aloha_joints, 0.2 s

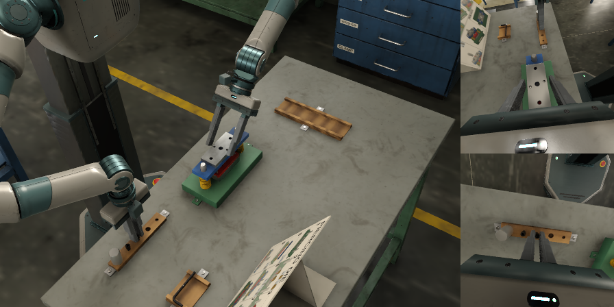R joints 44 62 -83 125 -127 75 -111, 387 -322 35, 0 0 -100, 5 100 0, 11. L joints 69 39 -105 118 -110 34 -13, 451 4 119, -3 -64 -77, -100 4 0, 64. Torso joints 896. Base. Camera 1090 -808 1214, -40 54 -74, 84 55 -6
[1.212, 0.680, -1.840, 2.051, -1.920, 0.596, -0.224, 0.50, 0.763, 1.090, -1.440, 2.182, -2.224, 1.309, -1.942, 0.09, 0.896, 0.000, 0.000, 0.000]

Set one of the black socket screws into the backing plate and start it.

[1.247, 0.706, -1.848, 2.077, -1.888, 0.598, -0.234, 0.50, 0.787, 1.099, -1.429, 2.216, -2.196, 1.341, -1.936, 0.00, 0.896, 0.000, 0.000, 0.000]
